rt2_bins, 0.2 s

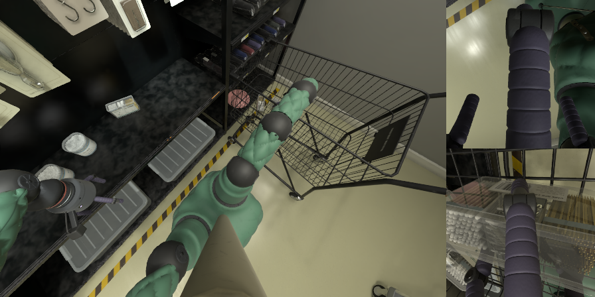R 128 -813 550, 37 -4 -93, -82 -49 -30, 65. L 325 186 932, 0 0 -100, 0 -100 0, 102. Camera 7 -46 1457, 23 -28 -93, -77 -64 0

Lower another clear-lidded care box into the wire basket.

0 128 128 121 128 128 128 117 128 128 128 128 128 128 0
